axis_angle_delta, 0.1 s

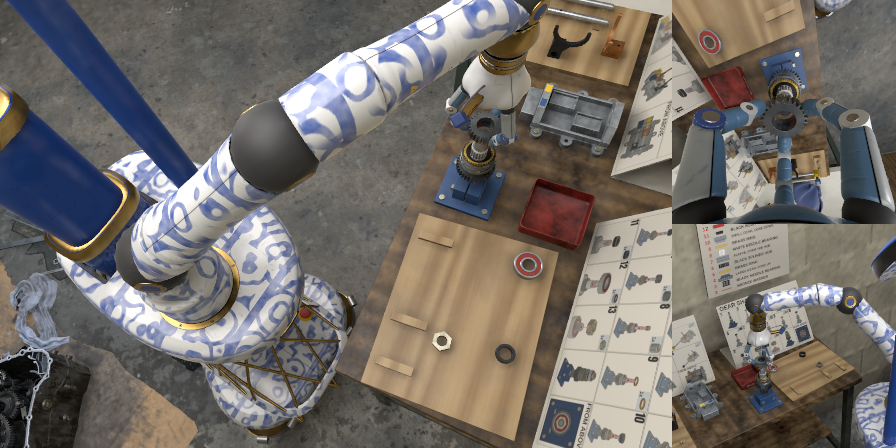R 379 455 224, 1 -1 -100, -80 60 -1, 48, tips 0 -32 146, 27 16 147, -28 16 146. Base. Camera 511 -13 919, -32 27 -91, 83 55 -13

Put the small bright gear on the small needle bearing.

position: 0.0 0.0 -2.8; rotation: 0.72 -0.48 0.50 0.1; gripper: 3.3; thumb: 0.0 1.6 -0.6; index: -2.1 -1.3 -0.9; middle: 2.0 -1.2 -0.8
base: 0.0 0.0 0.0
